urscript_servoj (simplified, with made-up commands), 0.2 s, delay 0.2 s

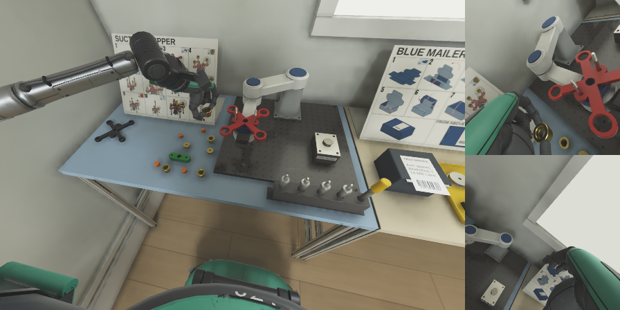R joints 117 45 -53 94 78 -114 42, 478 -213 498, 0 -1 -100, 100 0 0, 96, tips 15 -12 123, 21 106 124, 4 106 125, -13 107 122, -28 104 102. L joints 84 63 -75 116 64 -63 36, 524 177 151, 0 0 -100, -94 35 0, 12, tips 17 -27 107, 18 -64 108, 7 -45 63, -10 -42 56, -22 -41 51. Torso joints 231. Base. Head 11 45. Camera 139 16 482, 59 14 -80, 19 -98 -3
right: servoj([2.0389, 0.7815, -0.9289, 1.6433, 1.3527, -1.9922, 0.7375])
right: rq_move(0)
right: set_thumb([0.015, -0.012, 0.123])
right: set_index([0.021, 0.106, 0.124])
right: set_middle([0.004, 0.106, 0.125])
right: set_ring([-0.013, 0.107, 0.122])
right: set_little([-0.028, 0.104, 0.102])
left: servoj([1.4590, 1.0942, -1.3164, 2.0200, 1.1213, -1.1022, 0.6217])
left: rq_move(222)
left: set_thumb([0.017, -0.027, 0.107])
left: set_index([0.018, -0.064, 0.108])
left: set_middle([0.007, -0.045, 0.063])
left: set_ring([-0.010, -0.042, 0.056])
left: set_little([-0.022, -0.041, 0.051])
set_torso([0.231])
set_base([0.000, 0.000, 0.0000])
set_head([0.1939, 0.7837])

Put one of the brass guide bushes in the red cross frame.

right: servoj([2.0373, 0.7815, -0.9290, 1.6445, 1.3531, -1.9914, 0.7389])
left: servoj([1.5372, 0.8517, -1.3393, 1.8525, 1.0955, -1.1748, 0.6779])
left: rq_move(255)
left: set_thumb([0.017, -0.032, 0.105])
left: set_index([0.019, -0.056, 0.105])
left: set_ring([-0.010, -0.043, 0.056])
left: set_little([-0.021, -0.041, 0.051])
set_base([0.000, 0.000, 0.0001])
